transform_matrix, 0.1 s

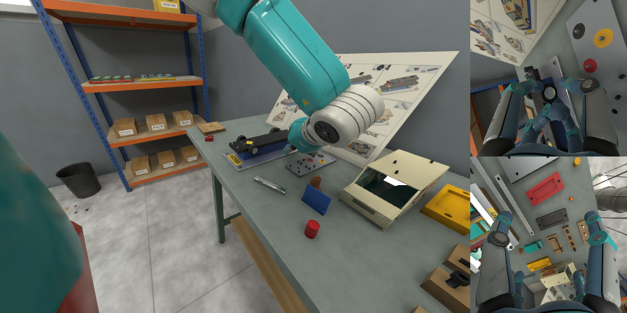R 354 -276 253, 0 0 -100, 0 100 0, 126, tips 0 -73 123, 72 0 123, 0 72 123, -72 0 123. L 554 199 52, 63 51 -59, 13 -81 -57, 0, tips 0 30 123, 19 0 122, 0 17 79, -18 0 121. Base. Head 42 32. Camera 144 59 252, 63 56 -53, 66 -75 0
right matrix: -1.000 -0.001 0.001 0.354 -0.001 1.000 -0.003 -0.276 -0.001 -0.003 -1.000 0.253; gripper: 0.126; thumb: 0.000 -0.073 0.123; index: 0.072 0.000 0.123; middle: 0.000 0.072 0.123; ring: -0.072 0.000 0.123
left matrix: 0.769 0.130 0.625 0.554 -0.279 -0.812 0.513 0.199 0.574 -0.569 -0.588 0.052; gripper: 0.000; thumb: 0.000 0.030 0.123; index: 0.019 0.000 0.122; middle: 0.000 0.017 0.079; ring: -0.018 0.000 0.121
base: 0.000 0.000 0.000
head: 0.725 0.557

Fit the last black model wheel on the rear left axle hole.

right matrix: -1.000 -0.001 0.002 0.354 -0.001 1.000 -0.003 -0.276 -0.002 -0.003 -1.000 0.253
left matrix: 0.768 0.128 0.627 0.554 -0.282 -0.812 0.511 0.200 0.575 -0.569 -0.588 0.050; index: 0.002 0.000 0.114; middle: 0.000 0.018 0.079; ring: -0.001 0.000 0.113
